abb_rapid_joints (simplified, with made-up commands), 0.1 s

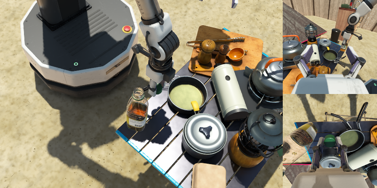R joints 108 -18 78 11 -28 2, 604 -105 534, 1 0 -100, -10 100 0, 35. L joints 110 22 111 106 -80 1, 569 186 692, 59 -80 -7, -80 -60 10, 96. Torso joints 421. Camera 923 -522 1395, -34 36 -87, 69 72 4
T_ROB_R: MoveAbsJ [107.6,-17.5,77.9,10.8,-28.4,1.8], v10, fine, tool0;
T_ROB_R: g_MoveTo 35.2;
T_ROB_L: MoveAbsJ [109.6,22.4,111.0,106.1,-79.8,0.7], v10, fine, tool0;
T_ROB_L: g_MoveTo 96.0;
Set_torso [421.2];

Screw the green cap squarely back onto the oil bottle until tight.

T_ROB_R: MoveAbsJ [114.4,-18.4,81.3,13.7,-32.5,-26.8], v300, fine, tool0;
T_ROB_R: g_MoveTo 0.0;
T_ROB_L: MoveAbsJ [109.7,22.3,111.0,106.1,-79.7,0.6], v10, fine, tool0;
